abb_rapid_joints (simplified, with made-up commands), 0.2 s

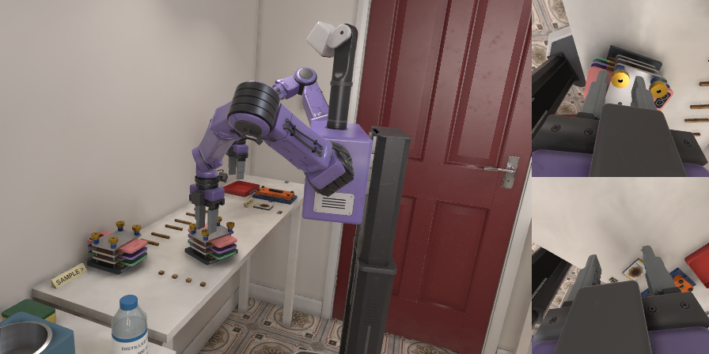R joints 160 41 20 127 -35 -69 26, 402 -240 167, 0 0 -100, 61 -79 0, 60. L joints 138 40 38 125 -48 -69 143, 403 174 115, 0 0 -100, 88 -47 0, 36. Torso joints 735. Base. Camera 123 1192 566, 11 -96 -27, -99 -13 6
T_ROB_R: MoveAbsJ [160.0,41.3,19.9,126.9,-35.4,-69.5,26.1], v10, fine, tool0;
T_ROB_R: g_MoveTo 59.5;
T_ROB_L: MoveAbsJ [138.1,40.1,37.6,125.4,-48.4,-68.8,142.7], v10, fine, tool0;
T_ROB_L: g_MoveTo 36.1;
Set_torso [735.3];
Set_base [0.0,0.0,0.0];

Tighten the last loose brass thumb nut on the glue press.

T_ROB_R: MoveAbsJ [160.1,41.3,19.9,126.9,-35.4,-69.5,26.2], v10, fine, tool0;
T_ROB_L: MoveAbsJ [137.1,39.7,37.0,125.5,-50.1,-67.2,142.8], v50, fine, tool0;
